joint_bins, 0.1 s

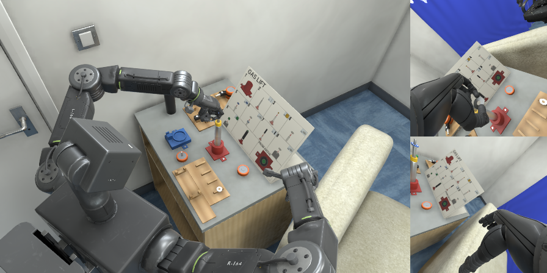R joints -5 133 -1 123 97 -33 46, 466 -326 1047, 0 0 -100, 100 0 0, 81, tips 13 -10 103, 18 89 104, 3 90 105, -11 90 102, -24 88 86. L joints 110 33 -107 93 96 -48 21, 573 43 1018, -3 -4 -100, -75 66 0, 9, tips 15 -23 91, 15 -53 92, 5 -37 53, -8 -36 47, -18 -35 43. Torso joints 673. Base. Camera -88 -389 1865, 53 37 -77, 56 -83 -1

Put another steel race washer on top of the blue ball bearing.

128 128 128 128 128 128 128 255 128 128 128 128 128 128 128 128 128 128 128 128 128 128 128 127 121 124 113 129 129 131 18 128 127 128 128 128 128 128 128 129 128 129 129 128 128 128 128 128 128 128
